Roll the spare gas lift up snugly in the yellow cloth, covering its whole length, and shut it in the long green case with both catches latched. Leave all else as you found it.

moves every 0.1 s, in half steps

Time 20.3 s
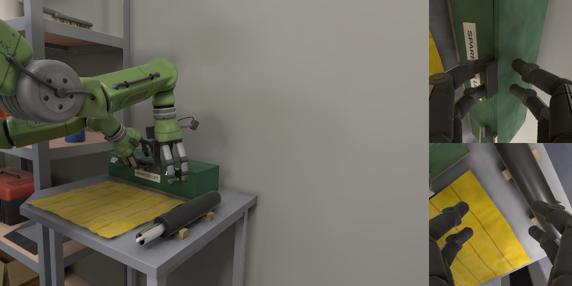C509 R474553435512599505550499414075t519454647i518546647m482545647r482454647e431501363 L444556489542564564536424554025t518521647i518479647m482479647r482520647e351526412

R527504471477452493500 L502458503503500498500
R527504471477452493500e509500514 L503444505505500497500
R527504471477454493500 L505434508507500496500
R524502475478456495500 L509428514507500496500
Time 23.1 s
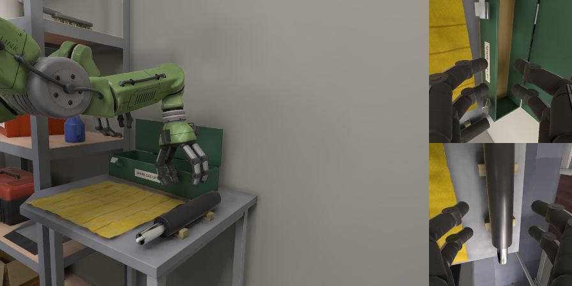C509 R483554426519597489584477450075t519454647i518546647m482545647r482454647e433500366 L421531480530584546544445571030t518523647i518477646m482477646r482523647e351520413

L401540430459498526500
L401540430459500526500
L402540432459500526500
L406540434461498525500
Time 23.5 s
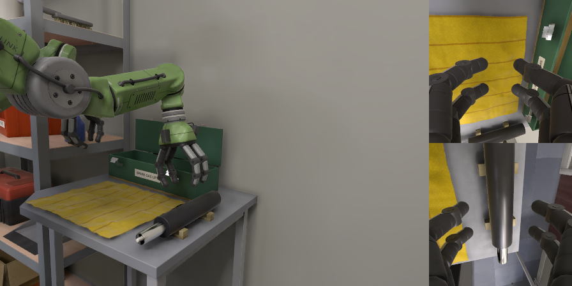C509 R483554426519597489584477450075t519454647i518546647m482545647r482454647e433500366 L403538467516596524551471581030t518523647i518477646m482477646r482523647e343516407

L414538439466498524500
L426532447471498521500
L444524460476498515500
L461516472483500511500
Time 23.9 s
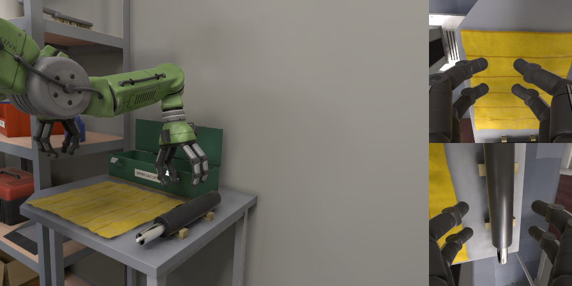C509 R483554426520597489584477450075t519454647i518546647m482545647r482454647e433500366 L386546455502600502552497585030t518523647i518477646m482477646r482523647e337511401

L480508487
hold
L499500498
hold
R499500498t500502500i500498500m500498500r500503500
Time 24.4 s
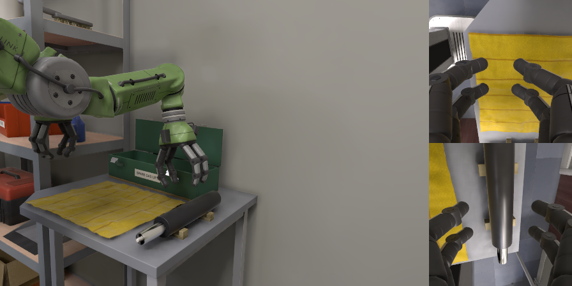C509 R483554426520597489584477450075t519454647i518546647m482545647r482454647e433500366 L385546454500600500552500585030t518523647i518477646m482477646r482523647e336509400

R501512497t500503500i500495500m500495500r500505500
R504528495t500510499i500485499m500484499r500515499
R509550492t500501500i500498500m500498500r500502500
R512566490t500509499i500488499m500488499r500512499
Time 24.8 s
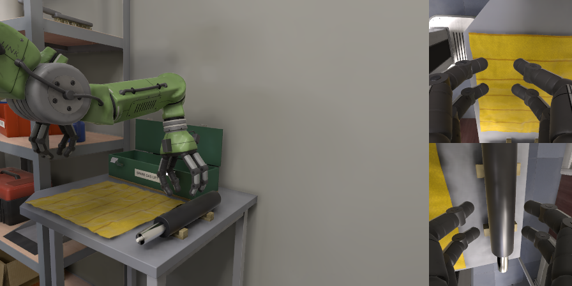C509 R484560426520597488584477451060t519461647i518537647m482536647r482464646e433502366 L385546454500600500552500585030t518523647i518477646m482477646r482523647e336509400

R514568489t500501500i500502500m500502500r500498500
R511558491i500501500
R507544493
R506532494
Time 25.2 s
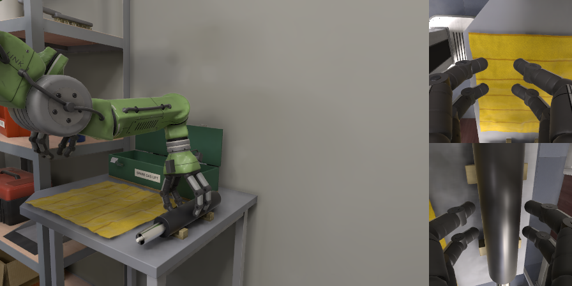C509 R486573424519597488584477450059t519462647i518537647m482537647r482462646e434506366 L385546454500600500552500585030t518523647i518477646m482477646r482523647e336509400

R504516495
R501506497
hold
Rt500503500i500497500m500497500r500503500
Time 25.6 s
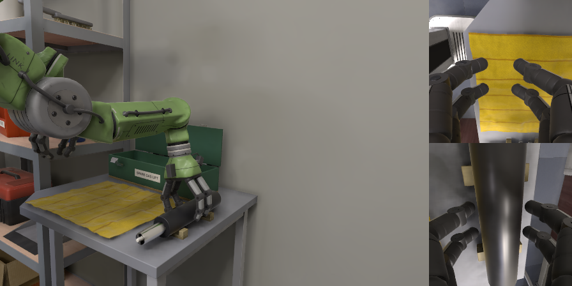C509 R487575424519597489584477450059t519462647i518537647m482537646r482462646e434507366 L385546454500600500552500585030t518523647i518477646m482477646r482523647e336509400

Rt500505500i500495500m500495500r500505500
Ri500495500
Rt500505500i500495500m500495500r500505500
Rt500505500i500495500m500495500r500505500
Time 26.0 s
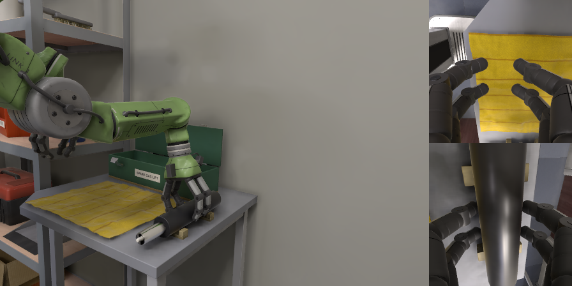C509 R487575424520597489584477451048t519468647i518532647m482532647r482467646e434507366 L385546454500600500552500585030t518523647i518477646m482477646r482523647e336509400

Rt500505500i500495500m500495500r500505500
Rt499500500i500499500m500499500r500505500
Rt500506498i500491498m500491498r500508498
Rt500519494i500474491m500474491r500525492
Rt500529488i500459482m500460482r500539483
Rt500531488i500457480m500457480r500542481
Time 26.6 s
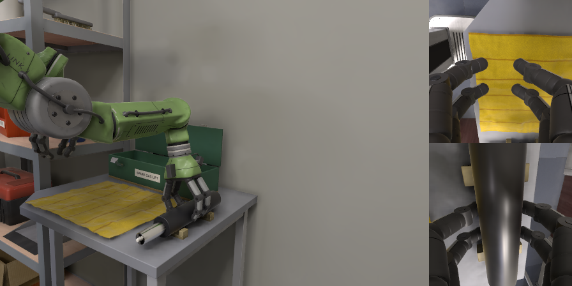C509 R487575424519597489584477451042t519471646i518529646m482529646r482471646e434507366 L385546454500600500552500585030t518523647i518477646m482477646r482523647e336509400

Rt500531488
hold
Rm500459481
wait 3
R499494498
R499492498
hold
hold
R496480498
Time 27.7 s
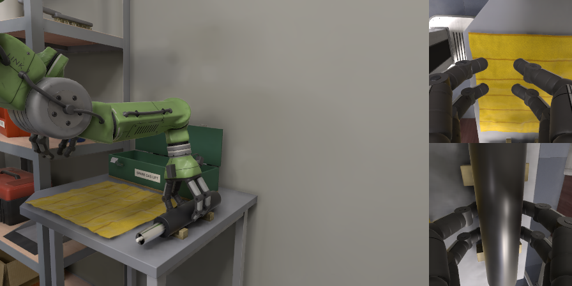C509 R487575424519597489584478451041t519471646i518529646m482529646r482471646e434507365 L385546454500600500552500585030t518523647i518477646m482477646r482523647e336509400

R493466497 Le497480499
R485452495502506499500 Le497480499
R472442494503514501500
R449448494504530502500
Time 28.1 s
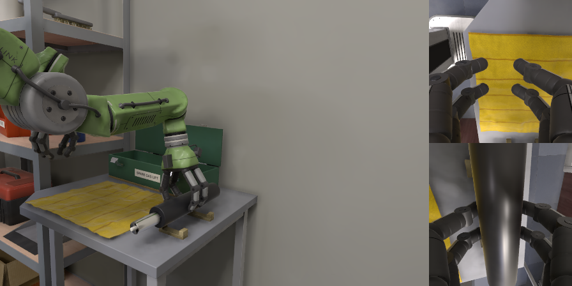C509 R484567423519598489582478447041t519471646i518529646m482529646r482471646e432505363 L385546454500600500552500585030t518523647i518477646m482477646r482523647e336509400

R430462497507542503500
R421480503507550503500
R422486511508554502500
R426494518507554503500
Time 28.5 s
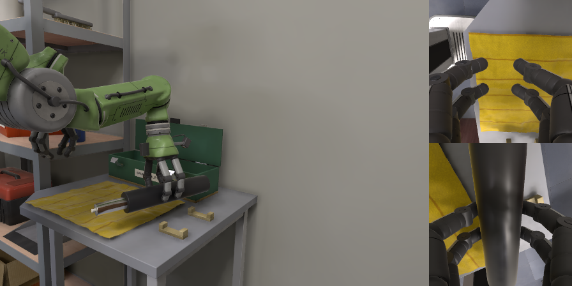C509 R469562423514598489560482422041t519471646i518529646m482529646r482471646e429505360 L385546454500600500552500585030t518523647i518477646m482477646r482523647e336509400

R432498524507554503500
R438502530509554504500 Le499484498
R438504532509554504500
R439504534509554504500
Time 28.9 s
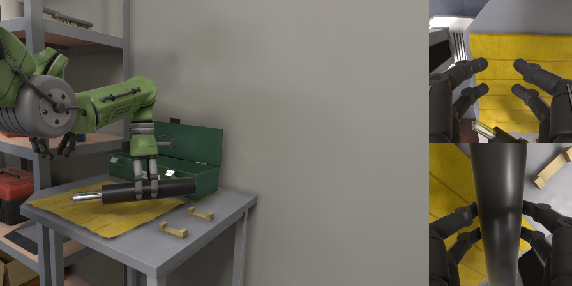C509 R456564429508599490525488404041t519471646i518529646m482529646r482471646e429507362 L385546454500600500552500585030t518523647i518477646m482477646r482523647e336508399

R440504533508554502500
R440506533508552502500
R440506533509552504500
R440504533509554504500
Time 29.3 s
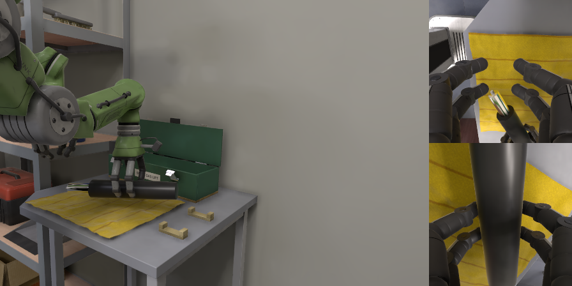C509 R444566437503600493488494401041t519471646i518529646m482529646r482471646e429511365 L385546454500600500552500585030t518523647i518477646m482477646r482523647e336508399

R442506532509552504500
R448512530508546502500
R454518524508538502500
R463524521506528501500
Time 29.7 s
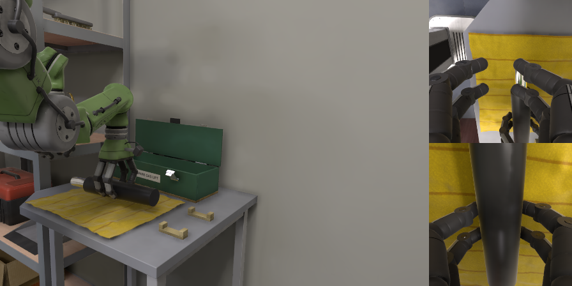C509 R433570444501600498456499410041t519471646i518529646m482529646r482471646e428515368 L385546454500600500552500585030t518523647i518477646m482477646r482523647e336508399

R472528515504518502500
R484526508503510501500
R491518501
R499506498
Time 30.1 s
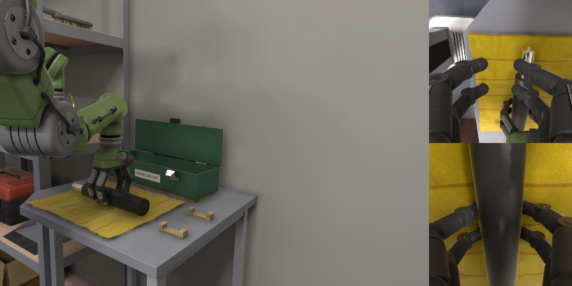C509 R428576446500600500448500415041t519471646i518529646m482529646r482471646e427517369 L385546454500600500552500585030t518523647i518477646m482477646r482523647e336508399

hold
hold
R499494498
R499498498t500523492i500467488m500468488r500533487 Lt500503500i500497500m500497500r500503500
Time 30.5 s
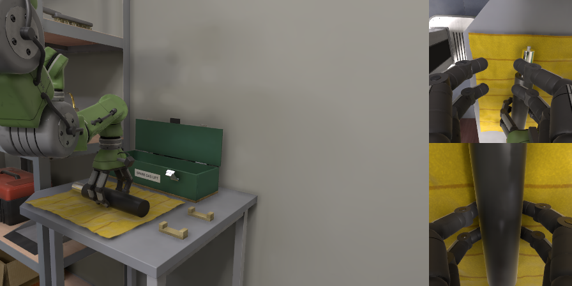C509 R428576446500600500448500415042t519471646i518529646m482529646r482471646e427517369 L385546454500600500552500585030t518523647i518477646m482477646r482523647e336508399

Rt500508498i500488497m500488497r500512497 L501504494t500506500i500494500m500494500r500506500
R499494498t500499500i500500501m500500501r500499500 L502508489
R501484497t500499500i500501500m500501500r500499500 L505514485
R501468497t500499500i500501500m500501500r500499500 L507520481500500500500
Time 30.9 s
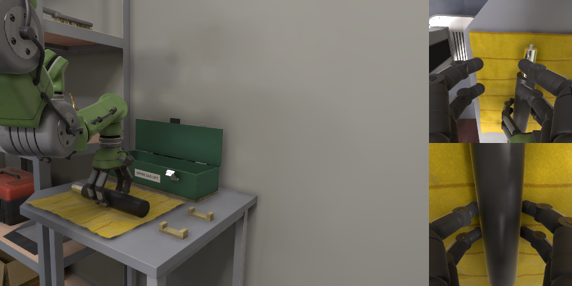C509 R429575446500600500448500414048t519468646i518532647m482532647r482468646e427517369 L386549452500600500552500585042t518529647i518471646m482471646r482529647e335509399

R500446493t500499500i500501499m500501499r500499500 L511530472
R500436481t500501500i500498500m500499500r500501500 L512538466
R502452454t500508499i500488498m500488498r500512498 L516544462
R505478426t500516496i500477494m500478494r500522494 L515546460
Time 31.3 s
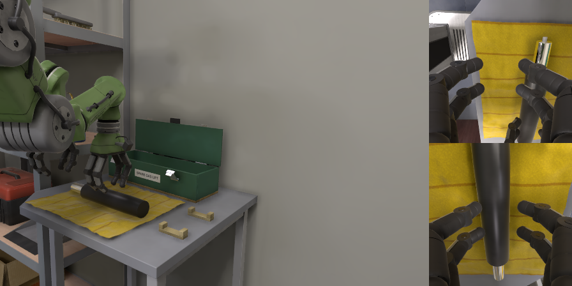C509 R429564440500600501448501414036t519473646i518525646m482526645r482474645e427514366 L389557446500600500552500585042t518529647i518471646m482471646r482529647e332514398

R506500409t500501500i500498500m500499500r500501500 L515544460
R505510407i500508502m500508502r500492502 L514540463
R504514410 L512532471
R506514416t500497501 L509526477
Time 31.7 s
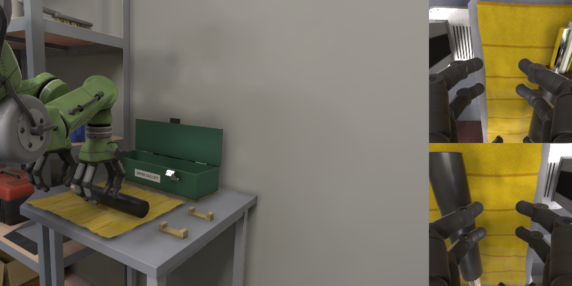C509 R430566422500600501448501415039t519472646i518527646m482528646r482472646e427514347 L391565439500600500552500585042t518529647i518471646m482471646r482529647e328517398

R503512434 L506518484
R501506457 L504512491
R502504480 L501506494
hold
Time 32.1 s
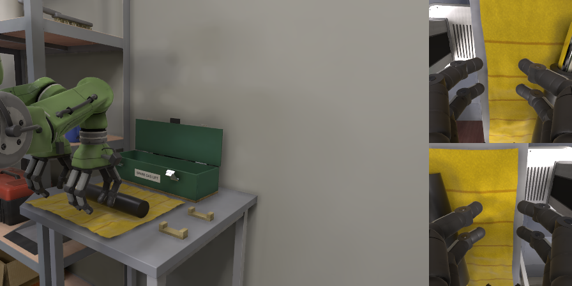C509 R431567414500600500448500414041t519471647i518528646m482529646r482471646e426513337 L392568437500600500552500585042t518529647i518471646m482471646r482529647e327518398

R500500500
hold
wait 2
R499502498
R500504500 L501500502
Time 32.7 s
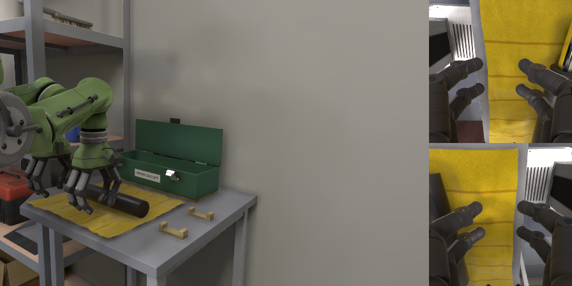C509 R431567414500600500448500414041t519471647i518528646m482529646r482471646e426513337 L392568437500600500552500585042t518529647i518471646m482471646r482529647e327518398

R500502500
hold
hold
R500508500 L499508498
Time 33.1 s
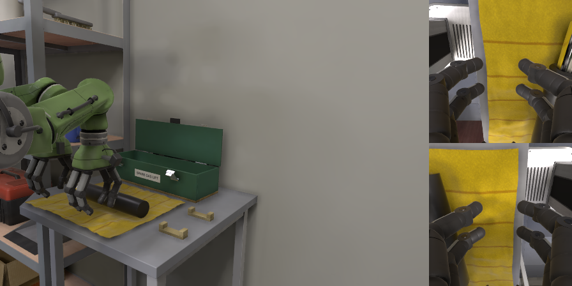C509 R431568414500600500448500414041t519471647i518528646m482529646r482471646e426513337 L392568437500600500552500585042t518529647i518471646m482471646r482529647e327518398

R498518501 L497518499
R497532499 L498532501
R497542499 L499542503500498500500
R498540501 L498540501
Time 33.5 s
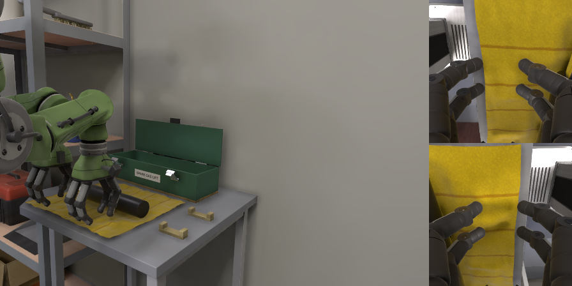C509 R430574414500600500448500414041t519471647i518528646m482529646r482471646e426515337 L392574437500600500552500586042t518529647i518471646m482471646r482529647e327519398

R498530501 L497530499
R499522498 L500522500
R500516500t500503500i500497500m500498500r500502500 L500516500t500497500i500502500m500502500r500497500
R501508502t500505500i500495500m500496500r500504500 L500510500t500495500i500504500m500505500r500495500
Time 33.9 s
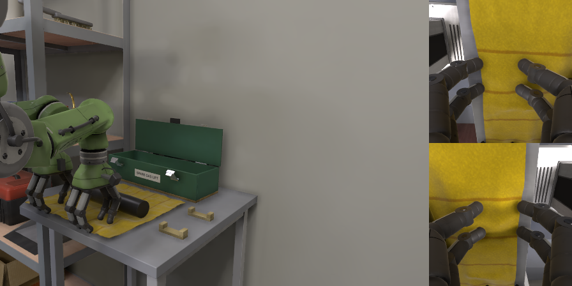C509 R430579414500600500448500415039t519473647i518528646m482528646r482472646e426516337 L392579438500600500551500586040t518527647i518472646m482472646r482528646e327520397

R503504501t500505500 L499504503t500495500r500495500
R503504501t500505500i500495500m500496500r500504500 L499504503t500495500i500504500m500505500r500495500
R503504501t500505500i500495500m500496500r500504500 L501504502t500495500i500504500m500505500r500495500
R503504501t500505500m500496500r500504500 L501504502t500495500i500504500m500505500r500495500
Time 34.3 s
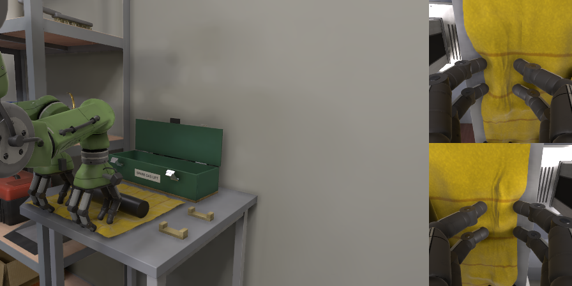C509 R431579415500600501448501414029t519477647i518522646m482523646r482476646e426517338 L393579439500600501551499586030t518522647i518476646m482478646r482524647e327520398

R503504501t500505500i500495500m500496500r500504500 L501504502t500495500i500504500m500505500r500495500
R503504501t500505500i500495500m500496500r500504500 L499504503t500495500i500504500m500505500r500495500
R503504501t500505500i500495500m500496500r500504500 Lt500495500i500504500m500505500r500495500
R503504501t500505500i500495500m500496500r500504500 L500504500t500495500i500504500m500505500r500495500
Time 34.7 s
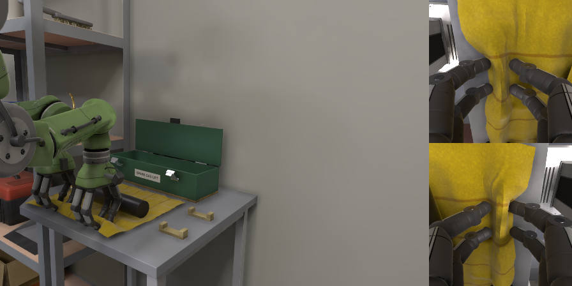C509 R432579416501600501448501414019t519482647i518517646m482519646r482481646e426517339 L393579440500600501552499586020t518517647i518481646m482483646r482519647e328520398

Rt500505500i500495500m500496500r500504500 L500504500t500495500i500504500m500505500r500495500
R500504500t500505500i500495500m500496501r500504501 L501504502t500495500i500504500m500505500r500495500
R500504500t500506500i500495500m500496501r500504501 Lt500495500i500504500m500505500r500495500
R503506501t500500499i500495500m500495500r500505500 L500504500t500495500i500504500m500505500r500495500
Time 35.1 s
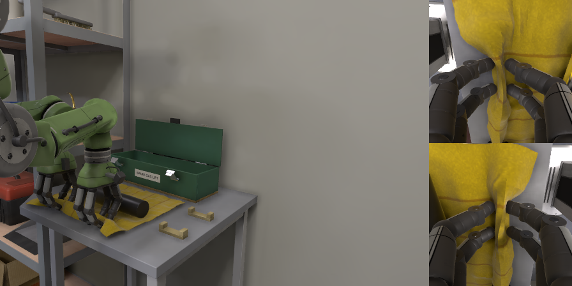C509 R432579417501600501448501414009t519487647i518511647m482514647r482485647e426517340 L394579440500600501552499586010t518511647i518485646m482489647r482515647e329521398

R502506499i500495500m500494500r500505500 L498504501t500495500i500504500m500505500r500495500
R502506499t500498500i500495500m500494500r500505500 L499504503t500495500i500504500m500505500r500494500
R503504501i500495500m500495500r500505500 Lt500494500i500504500m500505500r500494500
Rt500499500i500495500m500494500r500505500 Lt500494500i500505500m500505500r500494500
